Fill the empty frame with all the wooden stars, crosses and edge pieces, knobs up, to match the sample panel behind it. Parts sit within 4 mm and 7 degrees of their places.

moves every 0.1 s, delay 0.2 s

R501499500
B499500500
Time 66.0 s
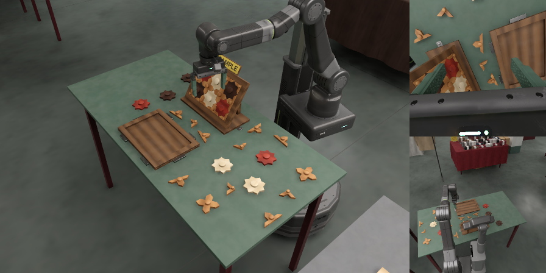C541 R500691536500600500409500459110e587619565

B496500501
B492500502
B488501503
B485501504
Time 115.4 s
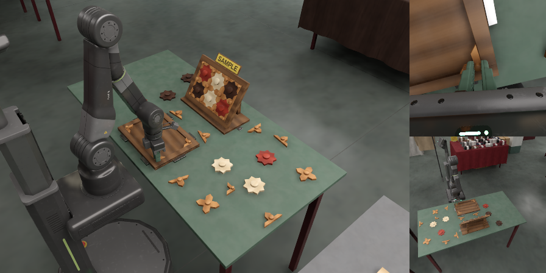C541 R447753504500600500546500411011e419607498

hold
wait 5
R501500500
hold
hold
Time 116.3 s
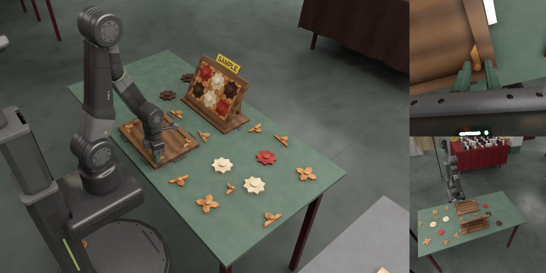C541 R447753504500600500546500411022e419607498

hold
R502488499
R507476497500500500510
R521475489500498500500
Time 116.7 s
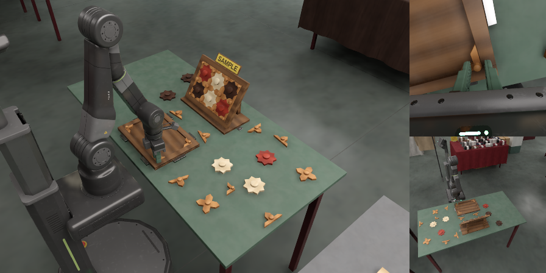C541 R448752504500600500546500411022e417606496

R536481482500497500500
R546489478500497500500
R549495476500496500500
R549499476499496500500
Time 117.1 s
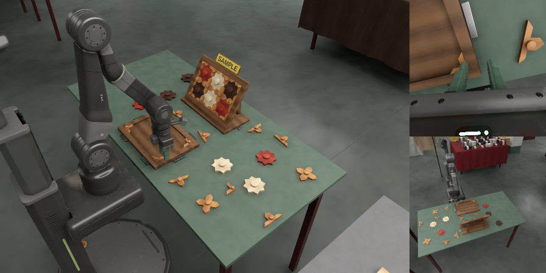C541 R461743497500600501549501413032e416604487

R549500476499496499500
R550500476499496499500
R550500475499496499500
R549501475499496500500
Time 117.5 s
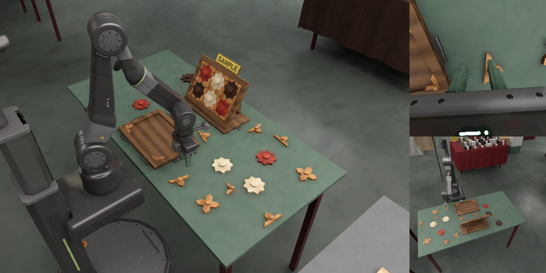C541 R486742486500600501555501416032e430608486

R549501476499496500500
R549501476500496499500
R548502476500496499500
R545504478499497499500
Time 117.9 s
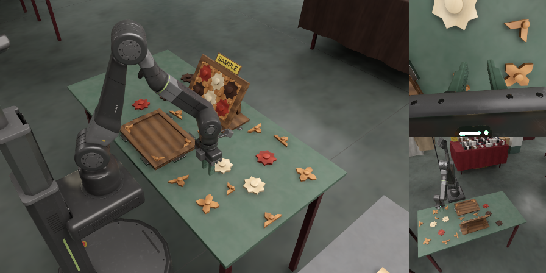C541 R508743476500600501560501420032e445614483

R540507481499497499500
R527511487
R513513493500499500500
R504508497
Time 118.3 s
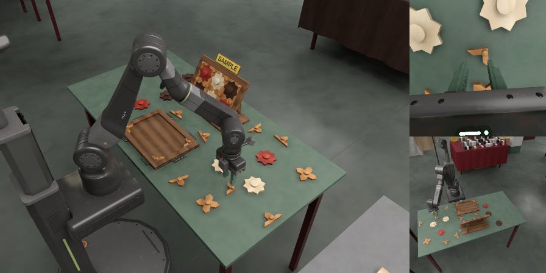C541 R523747469500600500563500422032e458621480

R500502500500500499500
hold
hold
hold
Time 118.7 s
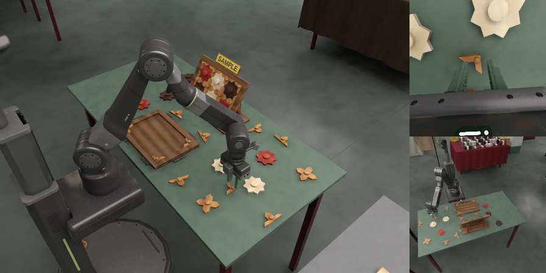C541 R523748468500600500563500422032e460623480

hold
R498499500
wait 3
R498506501
R498512501
R499513501
R500510500
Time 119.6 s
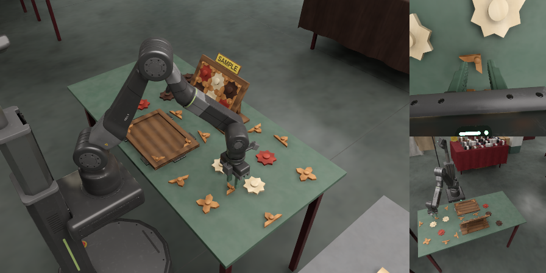C541 R523750468500600500563500422032e462624480

R499508500
R499505500
hold
hold
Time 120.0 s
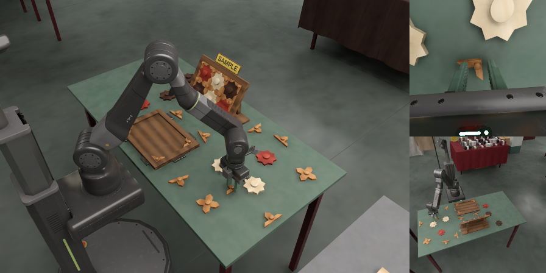C541 R523755468500600500563500422032e464626480

R499499500500500500468
hold
hold
hold
hold
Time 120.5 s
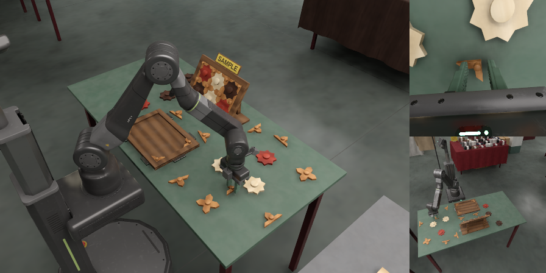C541 R523755468500600500563500422017e465626480

hold
hold
hold
R498486501
R496473503500499500500
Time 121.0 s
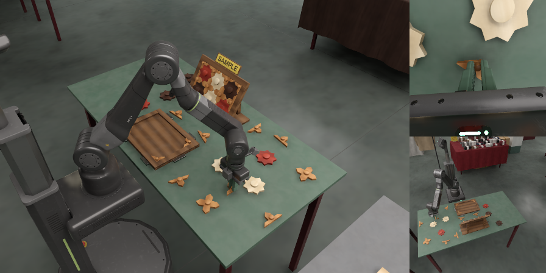C541 R523755468500600500563500422010e465626480

R489467514500494500500
R480469527500489500500
R472478536500486500500
R468488541500484500500
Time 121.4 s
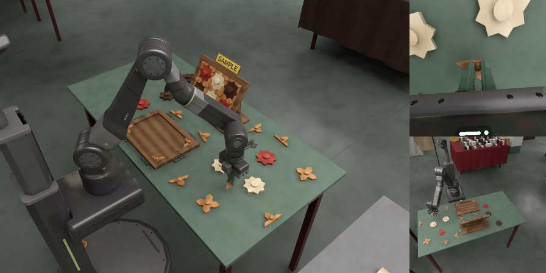C541 R519743474500600500569500428010e454618482

R467496544500483500500
R467498545500482500500
R466499544500482501500
R466500544501482501500
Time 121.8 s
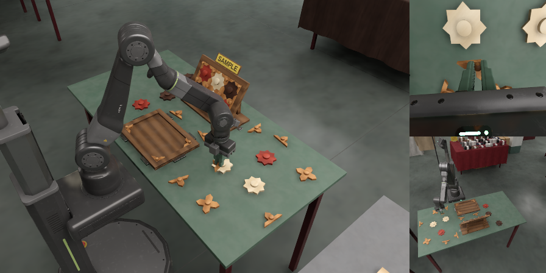C541 R505740493500600499585499448010e442613490

R467500544501482500500
R467500544501483500500
R467499544501483500500
R467499544500482500500
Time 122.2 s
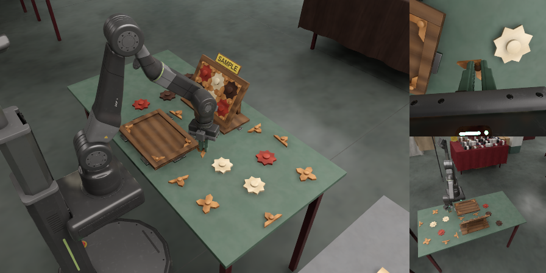C541 R490740512500600500596500472010e433610497

R467500544500482501500
R467500544501482501500
R467500544501482500500
R467499544501483500500
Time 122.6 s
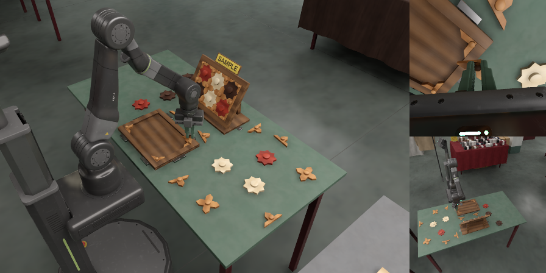C541 R477740529500600499600500496010e425609503

R468500544501483501500
R468500545501482501500
R468500545500482501500
R467500544500483500500
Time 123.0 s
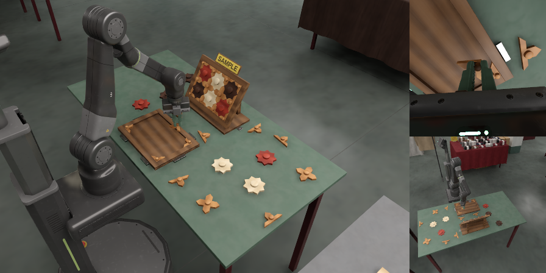C541 R461740550500600500597500526010e418610510

R467501544501483500500
R468503544501482501500
R471509541501484501500
R476515535501486501500
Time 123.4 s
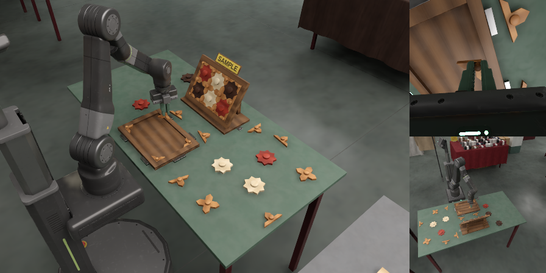C541 R448740567501600499588500548010e412612519

R485518521501491500500
R494518508
R499511501
hold
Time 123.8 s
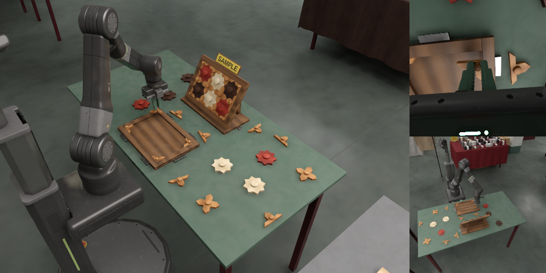C541 R439748579500600500578500562010e410617529

hold
R500499499
hold
hold
R501500498
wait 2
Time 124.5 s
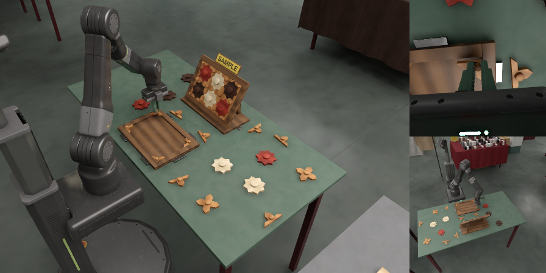C541 R439749579500600500579500562010e410618530

R500499499
hold
R500500499
R500501499
R499504499
R499506499
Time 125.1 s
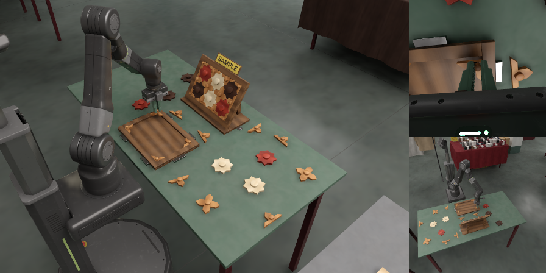C541 R439750579500600500579500562010e410618530

R500506500
R500505501
R500504502
R500503501
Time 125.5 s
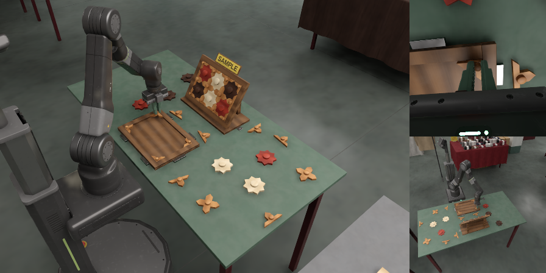C541 R439752580500600500579500562010e411619532

R500502500500500500512
hold
R500500500
hold
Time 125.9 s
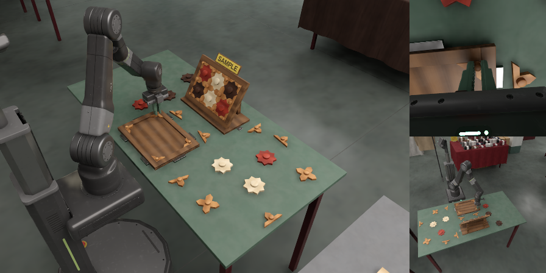C541 R439753580500600500579500562010e411620533

hold
hold
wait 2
R502488499500499500516
R507478500
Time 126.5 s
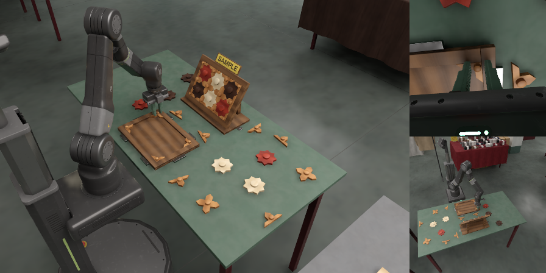C541 R439754580500600500579500562022e411620533

R523480502500497500500
R539488504500496500500
R545495504500495500500
R541500504500495500500
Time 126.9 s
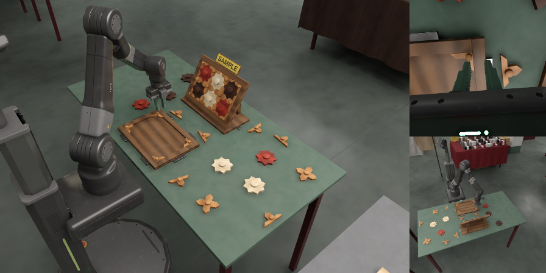C541 R451746582500600500575500566038e415619530

R529505503500496500500
R516507501
R507504500
hold
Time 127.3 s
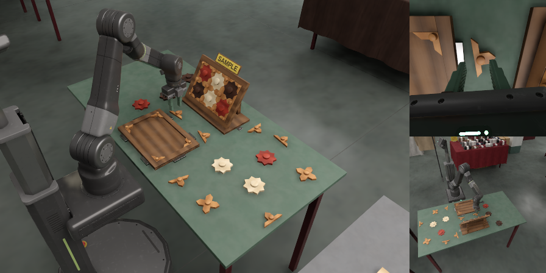C541 R462748584500600500572501569038e422622533

hold
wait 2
R499506499
R499513499
R499514499
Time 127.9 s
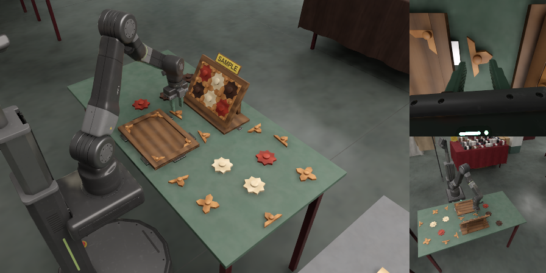C541 R462749584500600500572500569038e423623534

R500511499
R500507499
R500504499
R499502499
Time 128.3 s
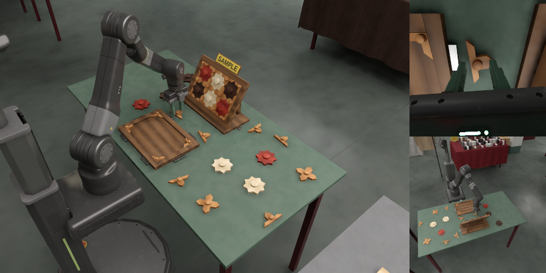C541 R462755584500600500572500569038e424626537

hold
hold
R500499499500500500462
hold
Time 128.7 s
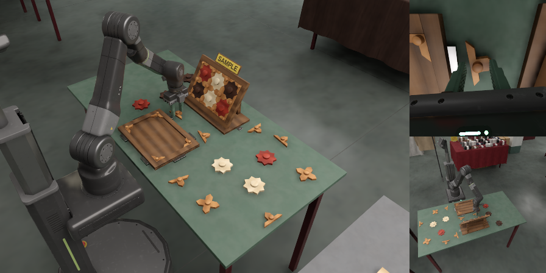C541 R462755584500600500572500569038e424626537

hold
hold
hold
hold
hold
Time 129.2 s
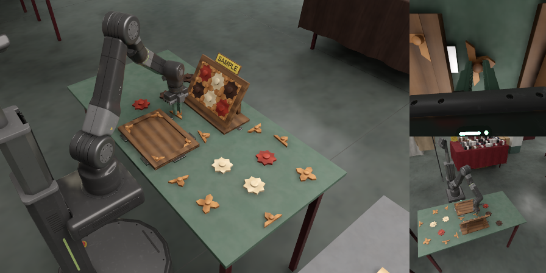C541 R462755584500600500572500569015e424626537

hold
R500488499
R498476497
R490470488
R480471478500502500500
R472478470500503500500
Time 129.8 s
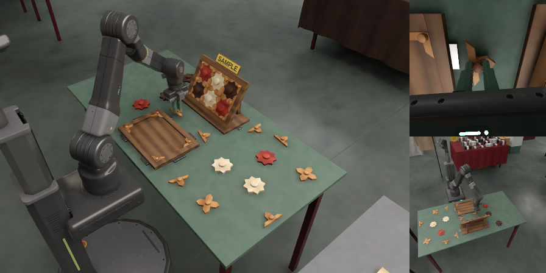C541 R460747582500600500572500569015e421621532

R467488465500503500500
R466495463500503500500
R465498463500503501500
R465499463500503501500
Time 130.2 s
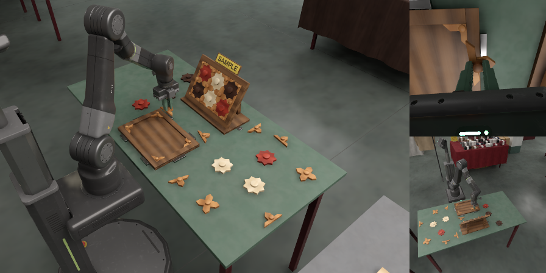C541 R447741567501600500575499566015e412612518

R465500463500503500500
R466501462500503500500
R466503463499503501500
R469508467499503501500
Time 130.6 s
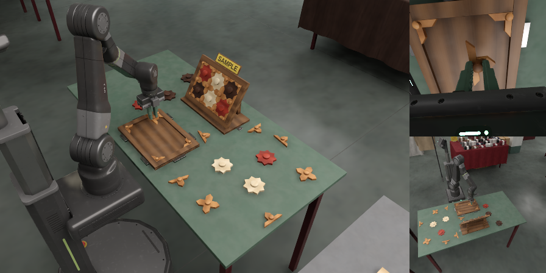C541 R432741551501600501578499562015e404607506

R475513472500503500500
R485516483
R494515493
R499510499
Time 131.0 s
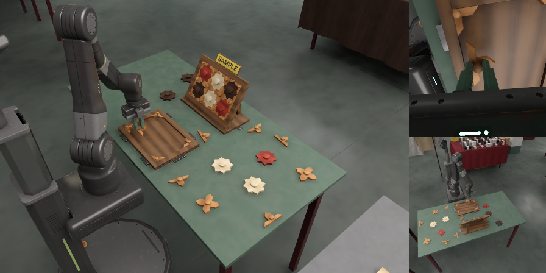C541 R422745540501600500581499559015e400606503

hold
hold
hold
R500501500
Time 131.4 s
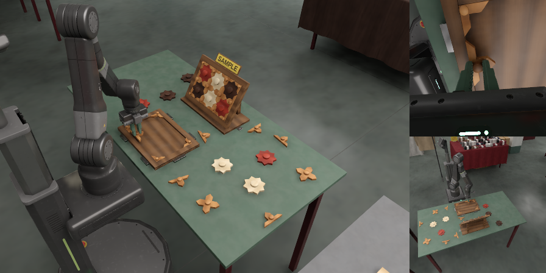C541 R421749539500600500581500559015e401606506

R499503500
R499505500
R500506500
R500506499
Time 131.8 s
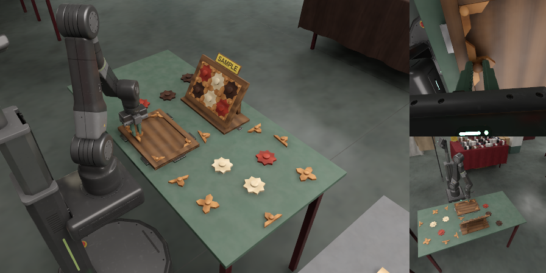C541 R421750539500600500581500559015e401607508

R499505498
R498504499
R499503499500500500513
hold
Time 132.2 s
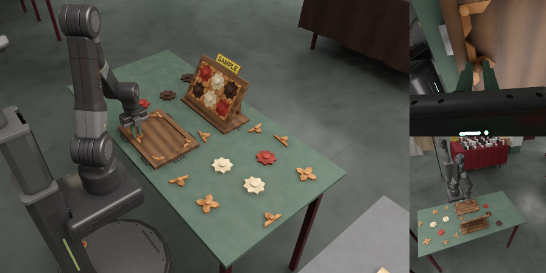C541 R421753539500600500581500559015e401608511

hold
hold
R500500500
hold
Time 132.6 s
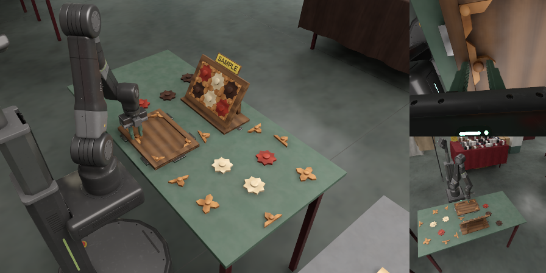C541 R420753539500600500581500559028e401608512

hold
R503488499
R509477498500500501510
R524477494501500501500
R540483491
R549489490501500501500
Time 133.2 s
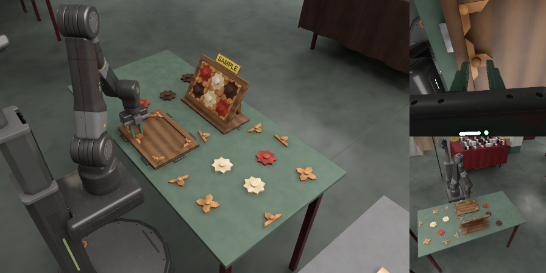C541 R425746538499600501581500559028e402605502

R552494490
R553497491501499500500
R554499492502499500500
R554500492
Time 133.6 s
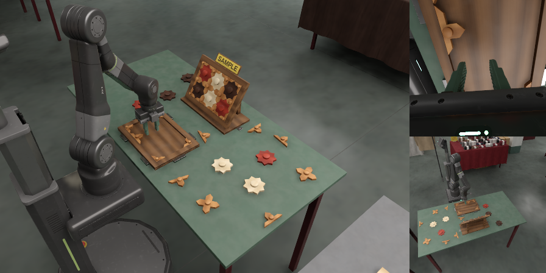C541 R445743534498600502581501559038e411606500

R554500493501500501500
R554500495
R554501496501499500500
R553501497502499500500
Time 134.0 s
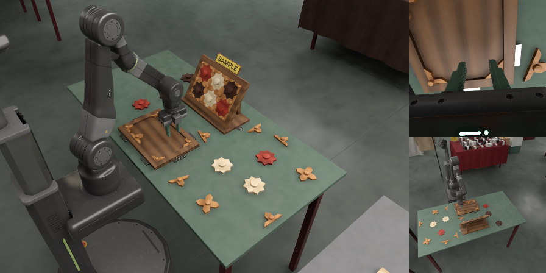C541 R468742532496600505580501560038e425609503

R553500498502500501500
R553500500502500501500
R553500502
R553500504502499501500
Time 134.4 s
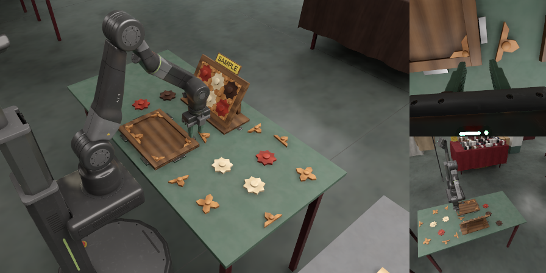C541 R492742531494600507580501560038e440616505

R552499506502499501500
R552499509502500501500
R551499513502500501500
R550500516503499501500
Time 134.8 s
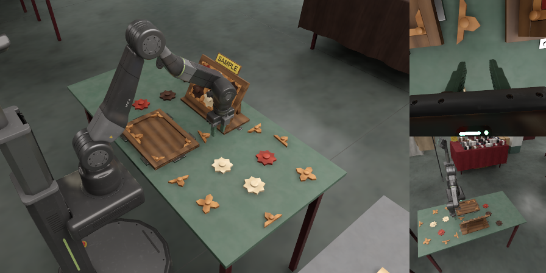C541 R515742534492599510579501561038e455625508

R548500519503499501500
R546499523503500501500
R543500528503500501500
R538503531503499502500
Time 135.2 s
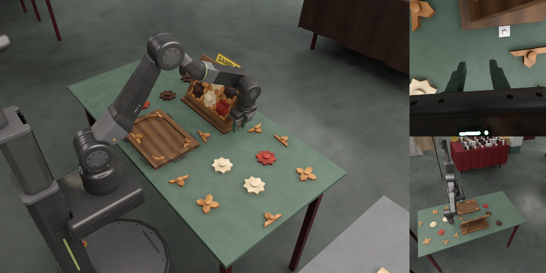C541 R537743542489598513578501562038e469639513

R532506530
R520510521502500500500
R509512512502500500500
R502508504
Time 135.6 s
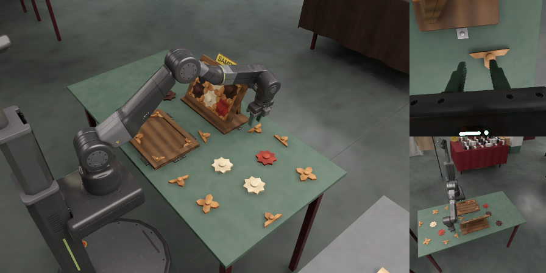C541 R554746556486598516578501563038e479655519

hold
R499499500
hold
R499500500
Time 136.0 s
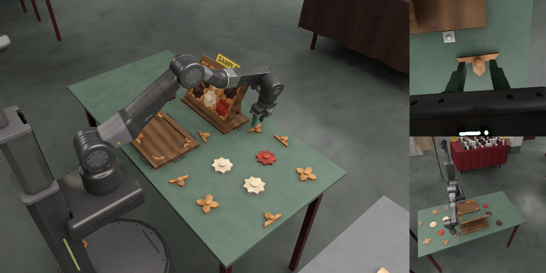C541 R554748557486597518578500563038e480657520

R499506500
R500512500
R500513500
R499510500
